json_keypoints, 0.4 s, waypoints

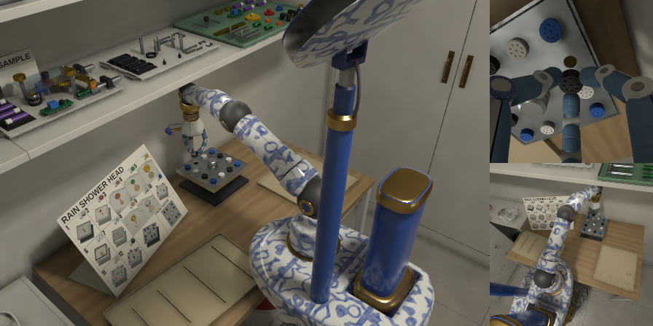R 680 -117 142, 1 0 -100, 55 -83 0, 20, tips 0 -18 146, 15 9 146, -16 9 146. Base. Camera -408 829 1118, 53 -61 -59, -76 -65 -2
{"arm": {"points": [679.0, -117.2, 262.0, 668.7, -100.9, 141.9, 690.6, -134.0, 142.1], "thumb": [0.0, -17.8, 146.1], "index": [15.1, 8.6, 146.3], "middle": [-15.9, 9.1, 146.1]}, "base": [0.0, 0.0, 0.000]}

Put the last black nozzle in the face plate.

{"arm": {"points": [678.1, -117.2, 258.0, 672.2, -106.9, 138.0, 685.8, -127.5, 138.1], "thumb": [0.0, -13.3, 144.2], "index": [9.4, 5.0, 143.4], "middle": [-10.2, 5.5, 143.2]}}
